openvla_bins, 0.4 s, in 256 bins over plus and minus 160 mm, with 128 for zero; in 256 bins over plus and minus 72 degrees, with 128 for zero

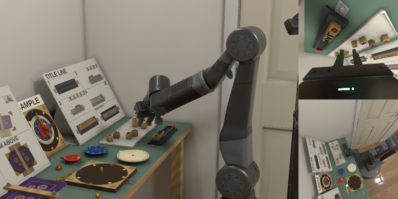R -19 89 1723, -25 57 78, -93 9 -36, 27. Base. Camera 584, 0 -97 -25

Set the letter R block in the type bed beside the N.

97 129 128 128 85 117 62 128 128 128
